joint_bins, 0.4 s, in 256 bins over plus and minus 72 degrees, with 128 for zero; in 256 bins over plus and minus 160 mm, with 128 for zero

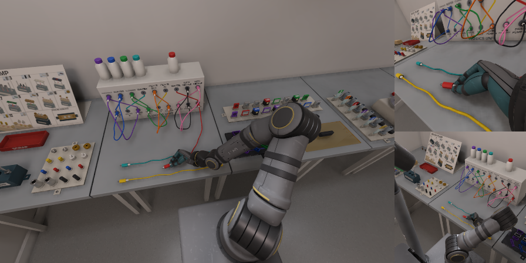R joints 43 50 45 137 123 29 -128, 381 197 11, -18 79 -59, 98 17 -7, 0, tips 13 31 105, 14 46 106, 6 36 56. Torso joints 568. Base. Head -10 51. Camera 15 145 675, 62 -11 -78, -17 -98 0

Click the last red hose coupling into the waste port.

135 106 144 132 143 115 143 0 128 126 128 128 130 129 128 129 128 128 128 128 128 128 128
